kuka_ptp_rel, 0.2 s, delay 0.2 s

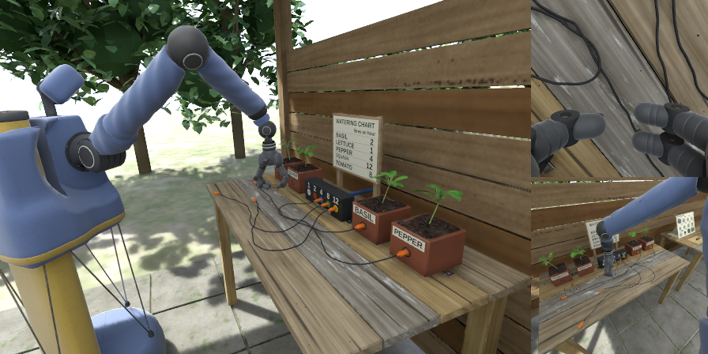R joints 1 127 -26 112 -55 23 13, 485 -757 91, 0 -3 -100, -14 99 -4, 26, tips 0 -25 159, 15 23 160, -15 24 160. Torso joints 546. Base. Camera -627 -1304 524, 85 44 -29, 44 -89 -7

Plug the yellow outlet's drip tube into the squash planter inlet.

PTP_REL {A1 -1.83, A2 0.46, A3 2.31, A4 2.03, A5 0.96, A6 -0.44, A7 -4.72}
GRIP(25.9)
